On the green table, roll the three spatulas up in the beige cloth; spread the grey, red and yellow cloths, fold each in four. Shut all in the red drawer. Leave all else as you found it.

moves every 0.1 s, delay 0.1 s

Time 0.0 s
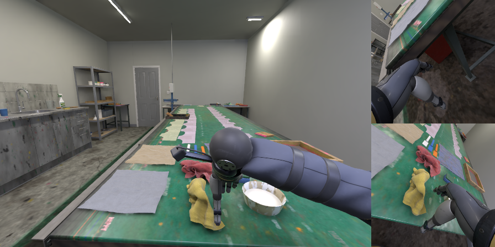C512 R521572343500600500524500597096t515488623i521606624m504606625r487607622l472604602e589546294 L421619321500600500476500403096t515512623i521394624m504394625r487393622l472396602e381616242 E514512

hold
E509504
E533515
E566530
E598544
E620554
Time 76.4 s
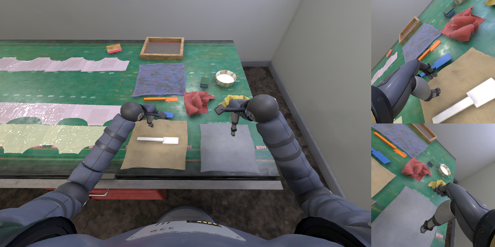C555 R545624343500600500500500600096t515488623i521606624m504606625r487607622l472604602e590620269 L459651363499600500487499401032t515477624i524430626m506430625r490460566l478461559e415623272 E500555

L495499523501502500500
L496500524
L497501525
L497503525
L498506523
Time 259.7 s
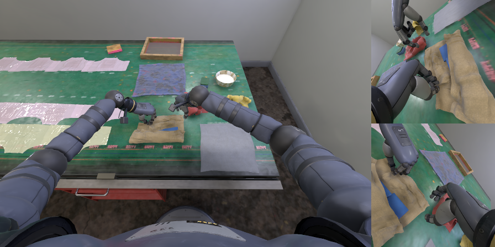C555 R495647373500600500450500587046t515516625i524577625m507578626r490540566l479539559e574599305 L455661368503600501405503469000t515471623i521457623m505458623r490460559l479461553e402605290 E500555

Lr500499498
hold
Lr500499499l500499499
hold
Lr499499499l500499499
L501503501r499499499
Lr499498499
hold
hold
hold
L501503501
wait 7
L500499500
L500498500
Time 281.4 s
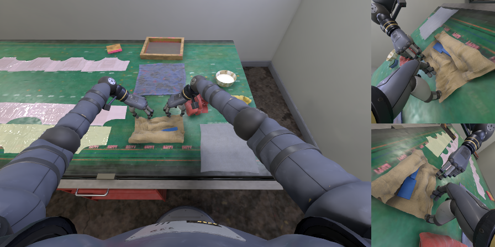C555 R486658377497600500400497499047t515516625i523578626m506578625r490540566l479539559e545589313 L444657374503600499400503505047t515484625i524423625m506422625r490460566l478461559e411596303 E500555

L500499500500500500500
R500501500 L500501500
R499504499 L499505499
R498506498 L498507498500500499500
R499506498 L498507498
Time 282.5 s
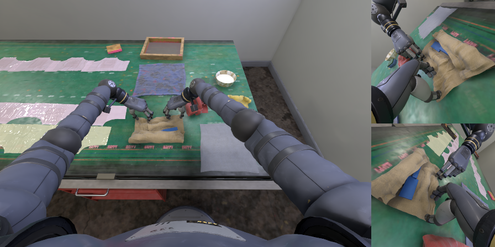C555 R485661376497600500400497499047t515516625i523578626m506578625r490540566l479539559e543589312 L443660373504600500400504506047t515484625i524423625m506422625r490460566l478461559e412597303 E500555

R500502500 L501503500
R500502500 L501504500
R500503500
Rt501500499 L500505500
R500503501499500500500 Lt500499500
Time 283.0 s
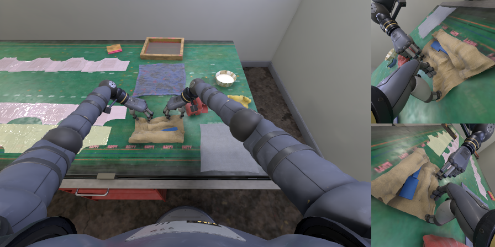C555 R485661377497600501400497499047t514515625i523578626m506578625r490540566l479539559e542589313 L443661374503600500400503505048t515485625i524422625m506422625r490460566l478461559e412597303 E500555

L500504500
R500503500 L500504500500501499500
R500503500
Rt501501501
L500504500t500499500
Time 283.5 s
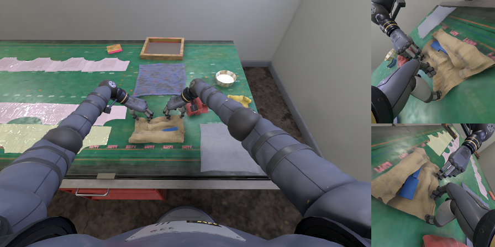C555 R485661377497600500400497499048t515515624i523578626m506578625r490540566l479539559e540588313 L443661374503600500400503506048t515485624i524422625m506422625r490460566l478461559e412597303 E500555

Rt502501501
Rt501505500i501495500m500495500 Lt500495500i500505500m500505500
R500504500t500505500 L501504500
Ri500494500m500495500 Li500505500m500505500
Rt500505500i500494500m500495500 Lt500495500i500505500m500505500
Ri500494500m500495500 Li500505500m500505500
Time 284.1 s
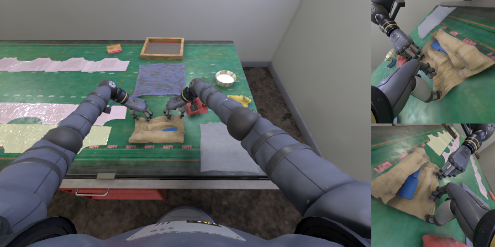C555 R485661377498600500400498499042t515516625i524573626m506573625r490540566l479539559e540588313 L443661374503600500400503506042t515484625i524427625m506427625r490460566l478461559e412597304 E500555

Rt500506500i500494500m500495500 Lt500499500i500506500m500505500
Ri500494500m500495500 Li500506500m500505500
Rt500502500i500494500m500495500 Li500506500m500505500
Ri500494499m500495500 L501505500i500506500m500505500
R499504500i500494499m500495500 Li500506500m500505500
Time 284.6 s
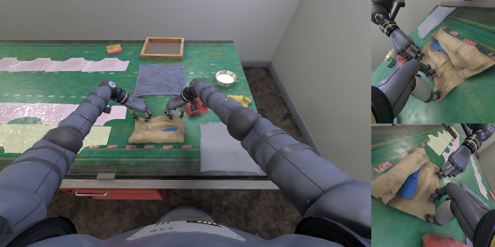C555 R485661377498600500400498499033t515516625i524563626m506565625r490540566l479539559e540588313 L443661374503600500400503506035t515485625i524435626m506435625r490460566l478461559e412597304 E500555

Ri500495500m500495500 Li500506500m500505500
Ri500496500m500495500 Li500507500m500505500
Ri500496500m500495500 Li500507499m500505500
Ri500495500m500495500 L500504500i499508499m500505500
Rm500495500 Li499508499m500505500
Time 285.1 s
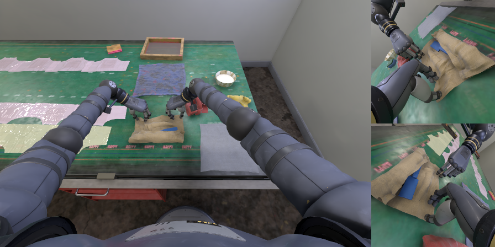C555 R485661377498600500400498499026t515516625i524555625m506557625r490540566l479539559e539588313 L443661374503600500400503506028t515486625i525443626m506443625r490460566l478461559e412597304 E500555

Ri500495500m500495500 L499505500i499508499m500505500
Ri500495500m500495500 Li499508498m500505500
Ri499495499m500495500 Li499504499m500505500
Rt500510499i499497499m500498499 Lt500490499i499503499m500502499
Rt501519497i498495498m499495497r500500498l500500499 Lt501481497i498507497m499504497r500500498l501499498
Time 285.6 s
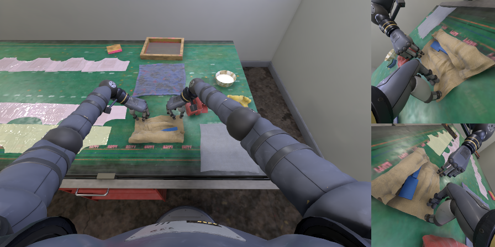C555 R485661377498600500400498499018t515516625i524548625m506549626r490540566l479539559e539588313 L443661374503600500400503506020t515485625i524451625m506451626r490460566l478461559e412597304 E500555

Rt502527494i497492496m499492495r500500497l500500497 Lt502473495i497511496m499507495r500500497
Rt502527493i497492496m499492495l501500497 Lt502473494i497511495m499508495r500500497l501499497
R499503500t502518495i499495498m499493497r500500497 L502503500m500506497r500500497
Ri499496498r500500497l501501498 L502503499t501484495i497506497m500506498r500500497l500500498
R498503500t502516495l500500498 L502504499t501483495r500500497l500500498
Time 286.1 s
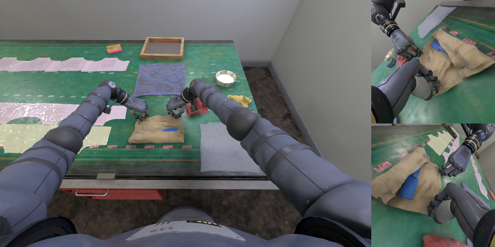C555 R485662377497600500400497499000t515533622i521541622m505541621r490540563l479539556e539588313 L443662373503600500400503506000t516469623i524457623m505458621r490460563l479460556e413597303 E500555

Rt502517495i498496498r500500497l500500498 L502504500m499505498r500500497l500500498
Ri498495498l500500498 L503504500t502482495i497505498r500499497l500499498
R498503500r500501497l500501498 Lm500504498r500499497l500499498
R497503499t502517495l500501498 L503504500l500499498
Rr499501498 Lt502482494r500499498l500499498
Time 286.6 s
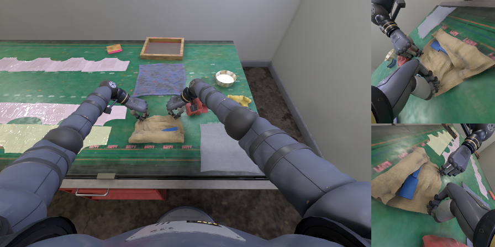C555 R485662377497600500400497499000t515534623i522542623m506541621r491540559l479540553e538587313 L444662374503600500400503506000t515469623i524457623m505458622r490459558l478459553e413597304 E500555

R498503500t502517494r499501499l500501499 Lm499505497
R497503500r499501499l500501499 L502504499t502482494r500499499
Rr500501499 Lr499498499
R497503499r500501499 L501505500
R497503499r500501499
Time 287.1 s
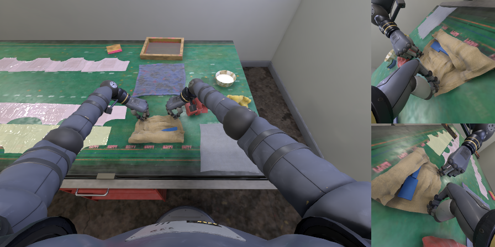C555 R484662377497600500400497499000t515534623i522542623m506541622r490542556l478541551e537586313 L444661374504600500400504506000t515468623i524457623m506458623r490458556l478458551e413597303 E500555

L501504499
R497503500 L502504499
R497504500r500501500
hold
R498503499
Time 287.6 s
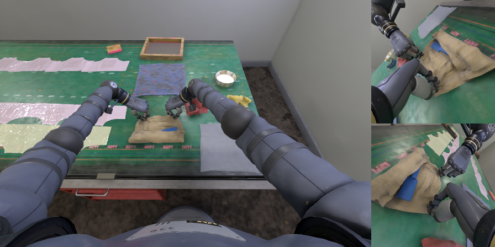C555 R483662377497600500400497499000t515534623i522542623m506541622r490543556l478542551e535585313 L445661374503600500400503506000t515468623i524457623m506458623r490457556l478458551e413597303 E500555

L502505500
hold
hold
L501504499
hold
hold
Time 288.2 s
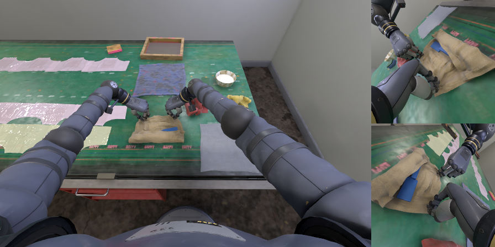C555 R483662377497600500400497499000t515535623i522542623m506541622r490543556l478542551e535586313 L445661374503600500400503506000t515468623i524457623m506458623r490457556l478458551e413597303 E500555

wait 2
R499501500 L502503499
R499500499 L502501499
R500497499 L501498499
R500494499 L501496498
R500493499e514500501 L501494498
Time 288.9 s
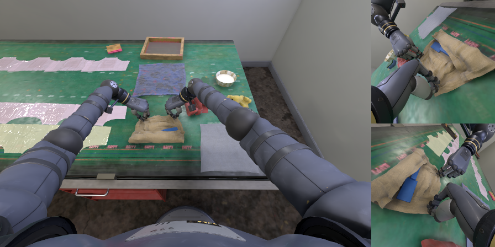C555 R483661376497600500400497499000t515535623i522542623m506541622r490543556l478542551e539588312 L445661373504600500400504506000t515468623i524457623m506458623r490457556l478458551e413597302 E500555

R501493498e514499503 L499493499t502482494
R500494499e511498501 L499493499
R500496500
Ri498497498m499500498
Ri499498499m499500499
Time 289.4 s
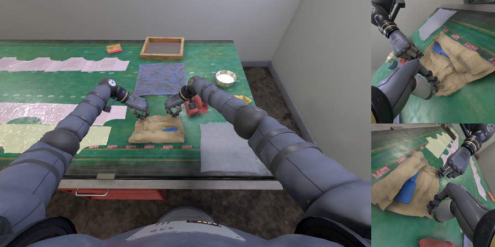C555 R483658376497600500400497499000t515535623i522542623m506541622r490543556l478542551e545587314 L445658372504600500400504506000t515468623i524457623m506457623r490457556l478458551e411597301 E500555

Rm500500499
Rt501508497i500501499m500504501r500499501l500500501
R499499500t500491501i502517503m501515503r500500503
R498499500t499476503i503533503m501533505r500498505l501498504
R497499500t499472503i501529502m501534503r500498508l501498507
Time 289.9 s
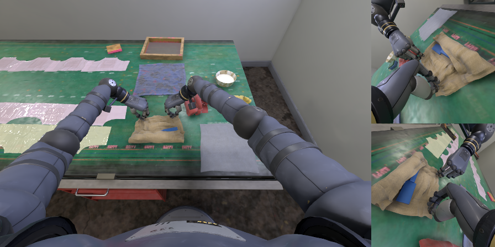C555 R483657376497600500400497499015t515530623i525562627m506559625r490542559l478541553e544587314 L445658372504600500400504506000t515468623i524457623m506457623r490457556l478458551e411597301 E500555

R497499499i499515499e500496502
R497498499t500492500i498509498r500499505e500495503
R498498500r500500502l500500502e499496502
R497498500e498497501
R497499500
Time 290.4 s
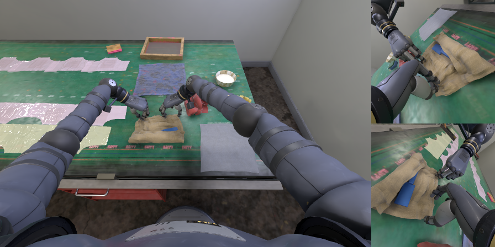C555 R481657376497600500400497499056t515511625i524582625m506582626r490540566l479539559e544586314 L445658372504600500400504506000t515468623i524457623m506457623r490457556l478458551e411597301 E500555

R497499499
R497499499
R498499500
hold
hold
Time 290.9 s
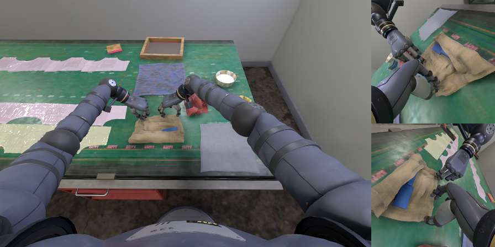C555 R480656376497600500400497499056t515511625i524583625m506582626r490540566l479539560e542585315 L445658372504600500400504506000t515468623i524457623m506457623r490457556l478458551e411597301 E500555

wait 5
R499502499
R499505499500500499500
R498507498
R498509498
R498508499500499499500
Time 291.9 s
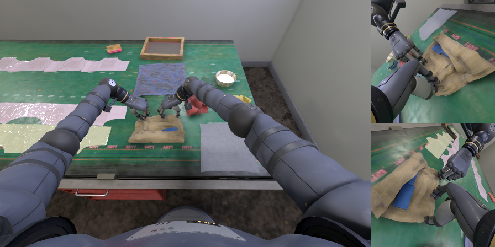C555 R479659375498600500400498499056t515511625i524583625m506582626r490540566l479539560e540585314 L445658372504600500400504506000t515468623i524457623m506457623r490457556l478458551e411597301 E500555

R498505499
R499502499
hold
hold
R500500500
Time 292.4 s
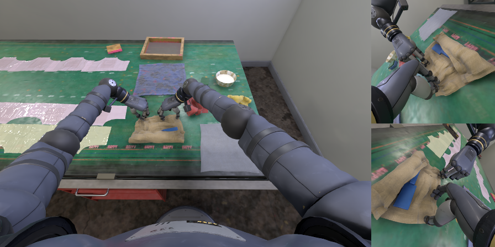C555 R479661375499600500400499498056t515511625i524583625m506582626r490540566l479539560e535585313 L445658372504600500400504506000t515468623i524457623m506457623r490457556l478458551e411597301 E500555

hold
hold
hold
R500501500
R500503500
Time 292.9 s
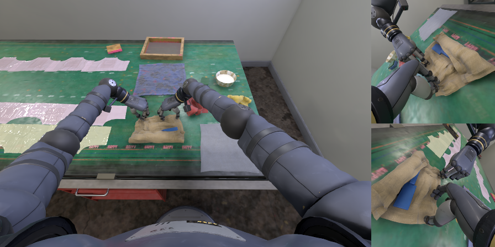C555 R479661375499600500400499498056t515511625i524583625m506582626r490540566l479539560e535585313 L445658372504600500400504506000t515468623i524457623m506457623r490457556l478458551e411597301 E500555

R500504500
R500505500
Rm500501500
Rt500502500
hold
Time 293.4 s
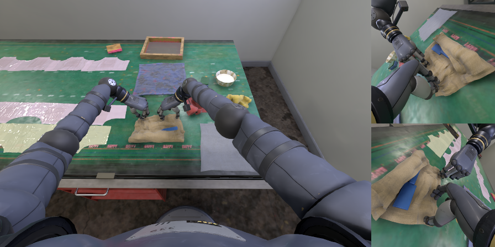C555 R478660376499600500400499498057t515510625i524583625m507581625r490540566l479539560e531583313 L445657373504600500400504506000t515468623i524457623m506457623r490457556l478458551e410597302 E500555

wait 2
Rt499506500i500495500m500495500
Rt500505500
Ri500495500
Rt499500500i500495500m500495500
Ri500495500m500495500
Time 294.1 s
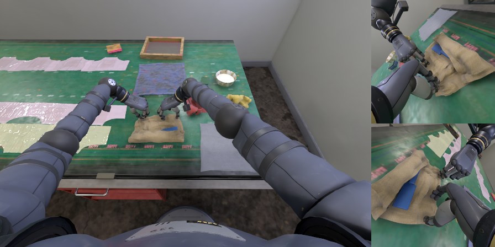C555 R478660375499600500400499498054t516510625i524578625m507580625r490540566l479539560e530583313 L445657373504600500400504506000t515468623i524457623m506457623r490457556l478458551e410597302 E500555

Ri500495500m500495500
Ri500495500m500495500
Ri500495500m500495500
Ri500495500m500494500
Ri500495500
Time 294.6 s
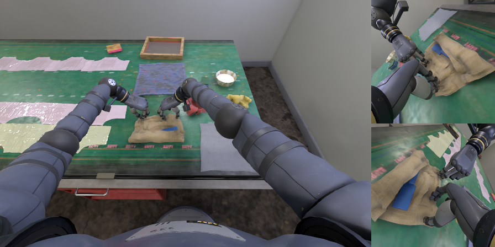C555 R478660375499600500400499498050t516508624i524570625m507576626r490540566l479539560e530583313 L445657373504600500400504506000t515468623i524457623m506457623r490457556l478458551e410597302 E500555

Ri500495500m500499500
Ri500495500
R503505499i500495500 Li496506497
Ri500494500
Ri500494500
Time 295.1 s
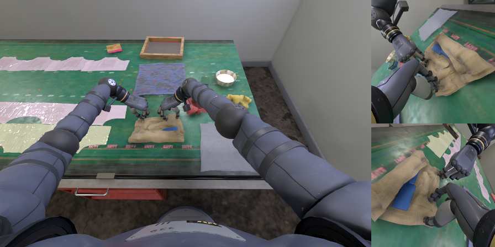C555 R478660375499600500400499498046t515509624i524563626m507575626r490540566l479539560e531583313 L445657373504600500400504506000t515468623i523456623m506458623r490457556l478458551e410597302 E500555

Ri500494500
Rt500503500i499496499 Li498508496
R503505499500500500500t500513499i499493497m499495498r500500499l500500499
Rt501524497i498488496m499489497r500500497l500500497
Rt502533493i497485494m499486495l501500497
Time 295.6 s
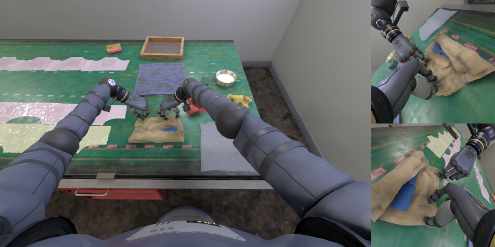C555 R478660376499600500400499498037t515511624i524556624m506572624r490540566l479539559e532584313 L445657373504600500400504506000t515467623i523456624m506457623r490457556l478458551e410597302 E500555

Rt502531493i498489496m500488497r500500497
Rt502522494i498490497m500490498r500500497l501501498
R498502499i498491498m500493499r500500497l500500498
R499503498t501516495i497489497m500494499r500500497l500500498
R500504498t502518494i496488496m500495499r500500497l500500498
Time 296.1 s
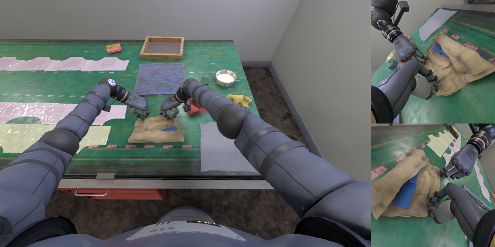C555 R478661375499600500400499498001t515533622i522545623m506554620r490540561l479540555e533584313 L445657372504600500400504506000t515467623i523455624m506457623r490457556l478458551e410597302 E500555

Rt503520493m500494499l500501498
Rm500495500r500501497l500501498
Rt504515494i497493496m499495499l500501498
Rt504516495m499495499
Rm500495498r499501499l500501499
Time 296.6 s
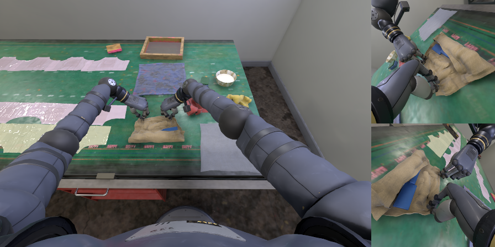C555 R478661375498600500400498498000t513541620i522542623m506549621r490541557l479541552e534585313 L445657372504600500400504506000t515467623i524455624m506457623r490457556l478458551e410597302 E500555

Rt506515494i498491495m500494498
R500501501t506515494r499501499
Rr500502499
R501501500i497492496
R502498499
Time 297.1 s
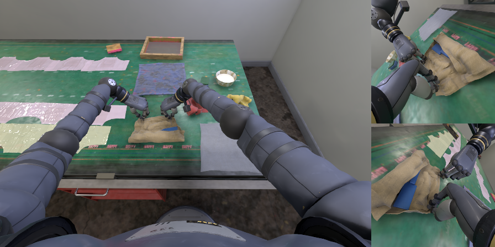C555 R478661375498600500400498498000t512543620i522542622m505550622r490543556l478542551e535585313 L445657372504600500400504506000t515467623i524455624m506457623r490457556l478458551e410597301 E500555

R502496499m500493496
R502494499t505515494m500492496
R502493499
R502494499
R501494499m499491495
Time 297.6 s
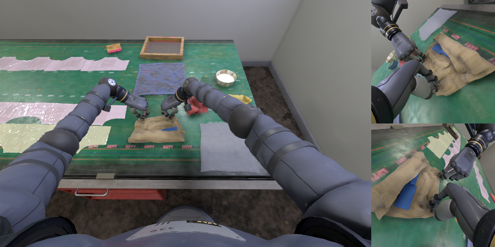C555 R479658374498600500400498498000t513544620i523542622m506551623r490543556l478542551e541586314 L445657372504600500400504506000t515467623i524455624m506458623r490457556l478458551e410597301 E500555

R501496499t505515493
R501498500
Ri498496497
hold
Rt504511495i498498498m500492496r500500499l500500499
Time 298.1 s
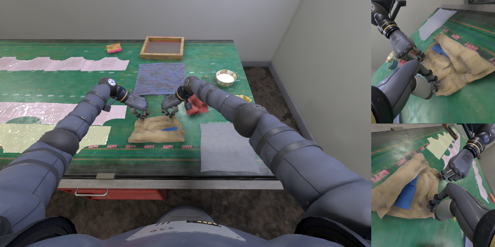C555 R480657374498600500400498498000t513544620i523542622m505550623r490543556l478542551e544586314 L445657372504600500400504506000t515467623i524455624m506458623r490457556l478458551e410597301 E500555

Rt503502499i499501501m500497499r500501498l500501498
Rt502494502i500505502m500501501
Rt501490504i502507503m501503503r500498504l501498503
Rt501496503m501500502r500496512l501496510
hold
